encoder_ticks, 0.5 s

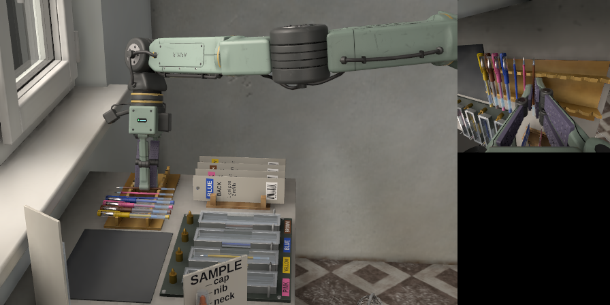R joints -36 89 102 65 101 92 -41, 848 128 30, -7 33 -94, 19 -92 -34, 3. Torso joints 579. Base. Camera 314 1298 633, 27 -88 -39, -96 -30 0
1639,3061,3205,2784,3195,3099,1581,3,579,0,0,2048

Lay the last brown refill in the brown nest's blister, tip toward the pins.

1518,3111,3154,2956,3145,3127,1537,0,579,0,0,2048
